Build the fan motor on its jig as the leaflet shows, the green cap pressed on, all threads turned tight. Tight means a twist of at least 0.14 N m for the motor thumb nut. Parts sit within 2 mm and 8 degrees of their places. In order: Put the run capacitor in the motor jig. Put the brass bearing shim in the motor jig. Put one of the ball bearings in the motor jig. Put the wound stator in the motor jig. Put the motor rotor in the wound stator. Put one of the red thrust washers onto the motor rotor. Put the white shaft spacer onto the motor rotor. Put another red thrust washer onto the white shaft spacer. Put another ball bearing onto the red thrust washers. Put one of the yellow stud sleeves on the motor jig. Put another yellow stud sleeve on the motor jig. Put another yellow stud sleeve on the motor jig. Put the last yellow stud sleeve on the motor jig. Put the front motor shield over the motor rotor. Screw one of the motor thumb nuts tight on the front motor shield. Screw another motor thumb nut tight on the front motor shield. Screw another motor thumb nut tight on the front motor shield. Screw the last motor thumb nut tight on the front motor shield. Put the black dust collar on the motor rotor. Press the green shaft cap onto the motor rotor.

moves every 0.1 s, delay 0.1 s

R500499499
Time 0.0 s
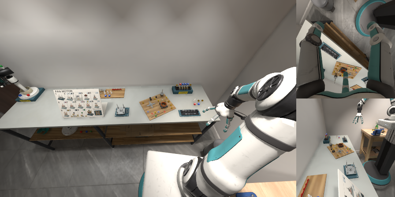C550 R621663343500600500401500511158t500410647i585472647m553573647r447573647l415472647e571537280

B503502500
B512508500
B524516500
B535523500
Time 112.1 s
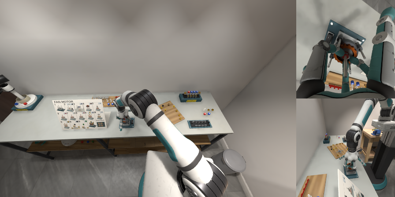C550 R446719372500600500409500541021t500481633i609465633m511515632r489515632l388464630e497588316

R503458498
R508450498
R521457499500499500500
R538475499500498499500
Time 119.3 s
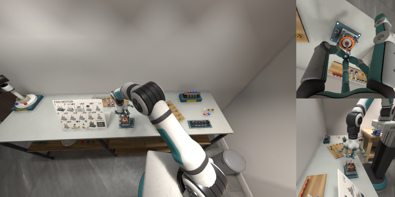C550 R447698372501600500409501542016t500485633i600468639m509513633r490514633l402468640e502573311

R501507499t500516485i498501501m491487488r509486487l501501501
hold
Rt500517484l502501501
Ri499500501m491486487r510485486
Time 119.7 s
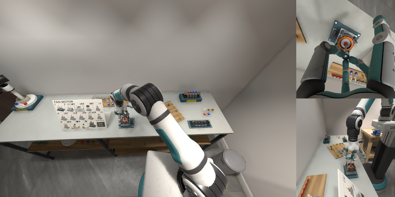C550 R446700372500600500409500542016t500485633i597469641m509513633r490513633l403469641e501576312

Rt500518483i498500501l502500501
hold
Rt500519482i498501501m490485486r511484485l501500501
hold
Rt500520481i499501501m490484485r511484484l502501501
hold
Rt500521480i498500501m489484484r511483483l502501501
hold
R501503499t500521479i498500501m489483484r512482482l501500501
R501507499
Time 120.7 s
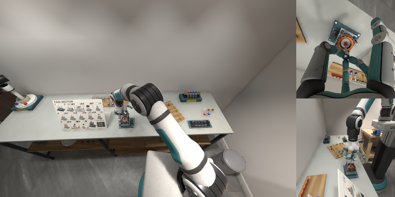C550 R446701372500600500409500541016t500485633i593469643m509513633r490514633l407470643e501575312

R501507499t500522478i498501501m488482483r512482481l502501501
R501505499
R501504498t500523476m488482481r513481480
R501504498
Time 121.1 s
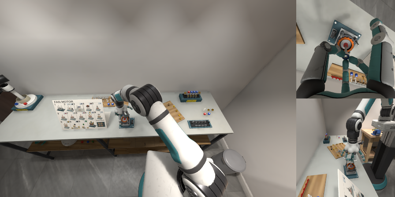C550 R446704372500600500409500541016t500485633i591470644m509513633r490513633l409470644e500577312

R501505499t500523475i499501501m487481481r513481479l501500501
R501507499
R501512499
R501518498
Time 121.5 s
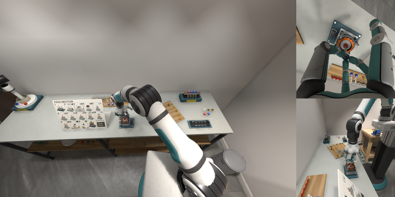C550 R446705373500600500409500541016t500485633i591471645m509514633r490514633l409470645e499579313

R502523497
R503525497t500523478m487481481r514481481l500500499
R503527497
R503527497
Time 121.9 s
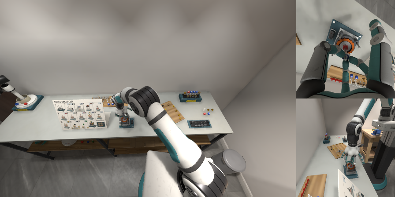C550 R445710373500600501409499541016t500485632i590471645m509513632r490514632l410471645e498582315

R503525497l501500500
R503522498
R503521497
R504522497
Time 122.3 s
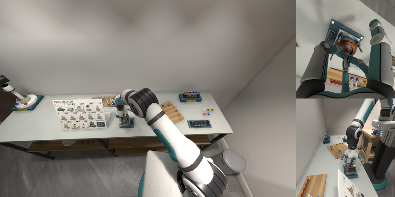C550 R445715373500600501409499541016t500485632i590471645m509513632r490514632l411471645e497585316

R503521497
R503520498
R503520497
R503520497
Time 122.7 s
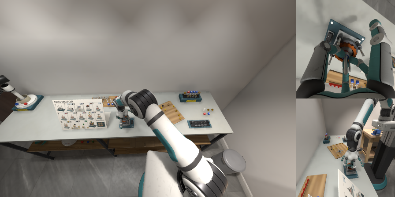C550 R445718374500600501409499541016t500484632i590471645m509514632r490514632l411471645e496588317

R503520497
hold
hold
R503513497t500513491m493490492r508489492
R503507497t500500501m500499500r500499500
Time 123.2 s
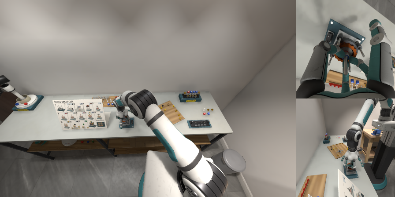C550 R444719374499600501409499542017t500484631i590471645m510513631r490514632l411471645e495588317

R503502498t500499500m500501500r500500501
R503498498r500501500
R503497498t500499500m501501500r499501500
Rt500498500i501499499m502502500r498502500l498500499
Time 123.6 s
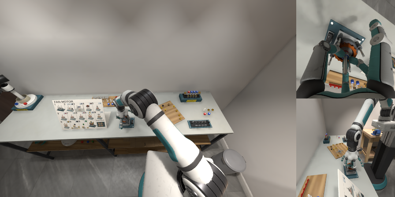C550 R446718372500600500409500541018t500483631i590471645m509514631r490514632l411471645e497587316

Rt500497500m502502500r498503500
hold
Ri511497494m501502501l490497495
Rt500498501i513496492r499501501l485495491
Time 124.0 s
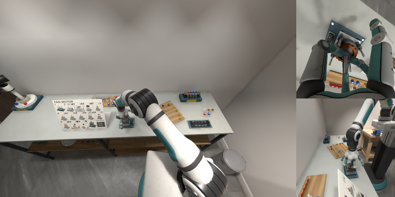C550 R446718372500600500409500541023t500481631i591470644m511516631r488516632l409471644e497586316

Ri513496492m501501501
Ri511496491l488496492
R501496499t500501501i511496491m500499501r501499501l490496492
R501482499t500501500i507498494m500499500r501499500l493498494
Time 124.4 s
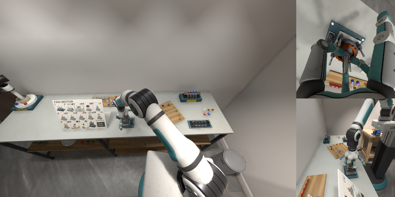C550 R446718372500600500409500541026t500479632i605466636m512517632r488517632l395466635e497586316

R502466498t500503498i501500499m498497498r502497498l500500499
R509458498t500501500i502500498m499500500r500499500l498499498
R519462498t500502499i500500499m499499499r501498499l499500500
R535480498t500500501i503499498m500500501r500500501l497499498
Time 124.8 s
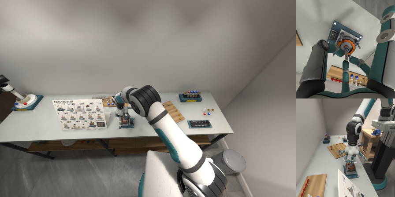C550 R448706372500600500409500541021t500481631i610464631m511515632r489515632l390464631e500578313

R548500497
R553511497
R553512497
R553512496
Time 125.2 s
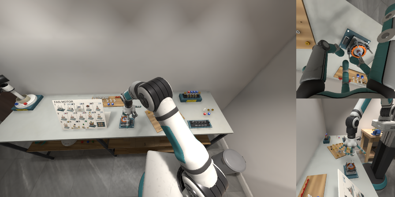C550 R466703371500600500409500541022t500481632i613464629m511515633r489515633l387463629e509569313

R553511496
R553511496
R554511496
R554512497
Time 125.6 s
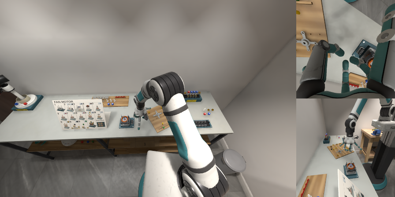C550 R491710370500600500409500541022t500481632i613464629m511515633r489515633l387463629e521564317

R553511497
R553511496
R553511496
R553513497
